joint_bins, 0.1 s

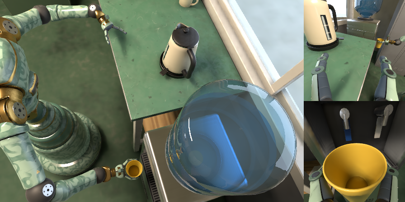R joints 20 70 -64 83 102 41 68, 419 -405 789, 98 -8 -18, -9 -100 0, 61, tips 0 -36 96, 0 35 97. L joints 37 53 -29 89 -49 52 -163, 474 178 974, 42 -89 -17, -91 -42 0, 83, tips 0 50 96, 0 -49 97. Torso joints 356. Camera 370 -518 1820, 18 37 -91, 96 -28 8

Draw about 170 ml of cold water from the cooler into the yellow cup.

115 123 147 127 122 122 127 141 128 128 128 128 128 128 123 123 137 128 120 133 131 255 128 128 128 128 128 128 129
